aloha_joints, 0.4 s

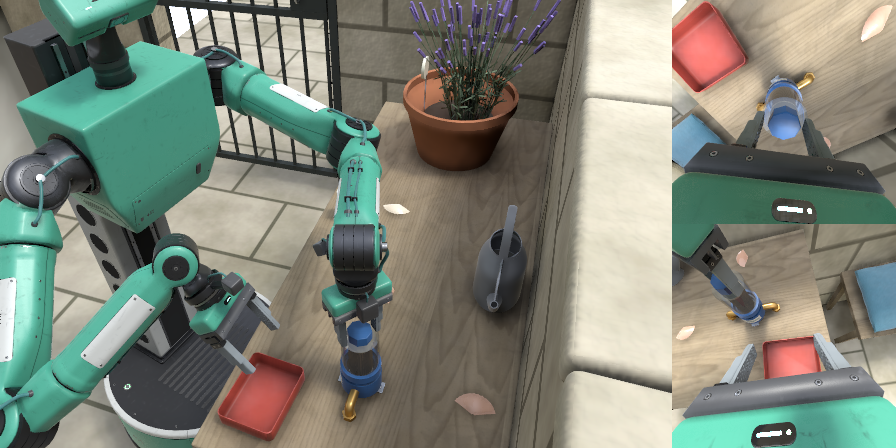R joints 43 45 -35 132 -134 99 44, 544 -218 187, 57 12 -81, 21 -98 0, 85. L joints 82 -2 -74 62 74 -100 31, 666 -92 165, 1 0 -100, 49 87 1, 57. Torso joints 548. Camera 1003 -616 974, -43 61 -66, 84 54 -5
[1.427, -0.030, -1.294, 1.079, 1.294, -1.743, 0.547, 0.52, 0.743, 0.779, -0.615, 2.303, -2.343, 1.728, 0.768, 0.77, 0.548]

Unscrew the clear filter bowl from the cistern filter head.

[1.456, -0.025, -1.344, 1.071, 1.350, -1.714, -0.379, 0.52, 0.743, 0.779, -0.615, 2.304, -2.343, 1.729, 0.769, 0.77, 0.548]
